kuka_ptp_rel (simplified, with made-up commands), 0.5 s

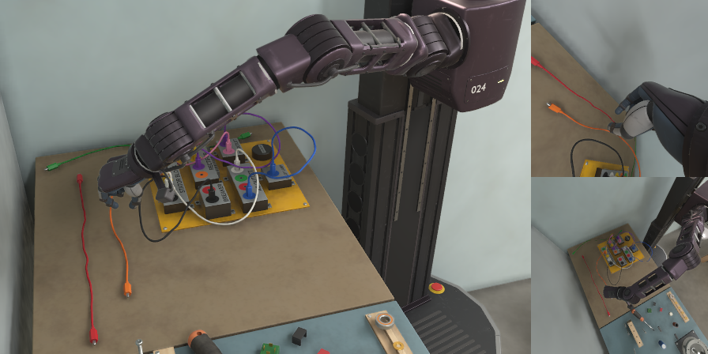R joints 140 63 101 55 -17 40 -135, 14 -755 167, -36 17 -92, -50 -86 3, 8, tips 12 24 104, 13 55 105, 6 37 62, -8 34 55, -18 33 50. Torso joints 641. Base. Camera 942 -1022 829, -72 43 -55, 52 86 -1

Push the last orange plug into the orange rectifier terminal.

PTP_REL {A1 -15.12, A2 5.81, A3 18.07, A4 -9.66, A5 -8.15, A6 -0.11, A7 -0.20}
GRIP(8.3)
